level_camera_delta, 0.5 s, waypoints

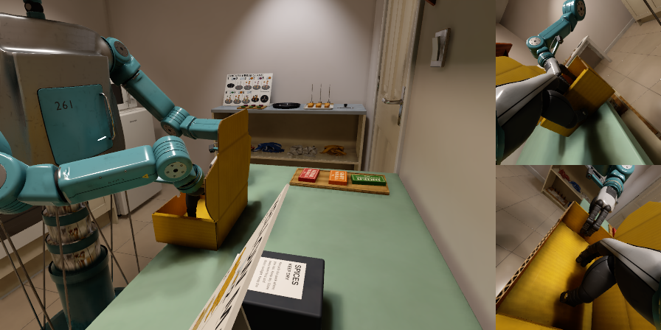R -115 355 627, 1 100 0, 46 -1 89, 69, tips 15 4 124, 21 89 125, 4 89 125. L -88 344 769, 3 94 -35, 28 33 90, 4, tips 17 -40 121, 20 -59 124, 4 -59 125. Base. Camera 1162, -1 32 95, 100 3 0

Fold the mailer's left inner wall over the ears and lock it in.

R497512498500500501499t500502500i500499500m500501501 L503497497483502503496t499477489i500516493m501512495 B500500500
